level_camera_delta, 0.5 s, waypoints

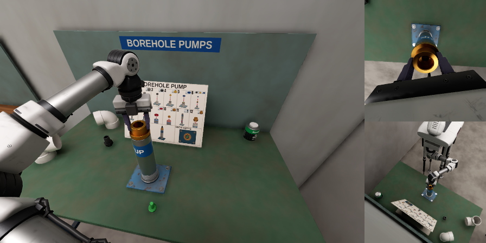R -162 320 409, 0 100 1, 99 0 12, 56. Base. Head 5 36. Camera 646, 0 59 81, 100 0 0

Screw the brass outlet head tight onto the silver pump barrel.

R502500496500624501490 B500500500
